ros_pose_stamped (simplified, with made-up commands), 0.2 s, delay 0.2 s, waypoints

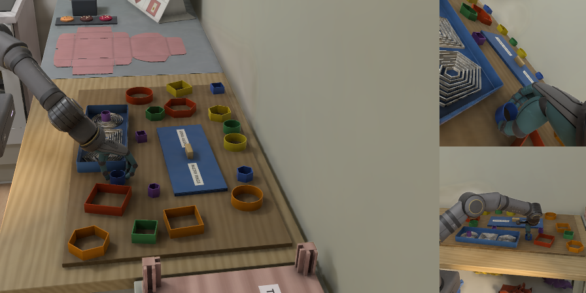R 498 -374 894, 0 0 -100, 98 17 0, 33, tips 13 17 104, 18 63 105, 3 63 105. Base. Camera 516 -1568 1661, 17 85 -50, 98 -18 3
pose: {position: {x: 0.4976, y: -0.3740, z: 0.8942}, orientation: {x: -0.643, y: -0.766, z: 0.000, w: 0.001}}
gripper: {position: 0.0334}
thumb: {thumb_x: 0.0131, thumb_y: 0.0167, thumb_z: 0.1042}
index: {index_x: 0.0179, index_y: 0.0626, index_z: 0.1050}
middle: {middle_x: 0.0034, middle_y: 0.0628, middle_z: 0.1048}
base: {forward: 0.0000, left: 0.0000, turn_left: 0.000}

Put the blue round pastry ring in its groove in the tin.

pose: {position: {x: 0.4962, y: -0.3589, z: 0.9364}, orientation: {x: -0.645, y: -0.765, z: -0.002, w: 0.003}}
gripper: {position: 0.0187}
thumb: {thumb_x: 0.0139, thumb_y: 0.0266, thumb_z: 0.1025}
index: {index_x: 0.0179, index_y: 0.0556, index_z: 0.1039}
middle: {middle_x: 0.0035, middle_y: 0.0579, middle_z: 0.1038}
base: {forward: 0.0004, left: -0.0002, turn_left: 0.001}
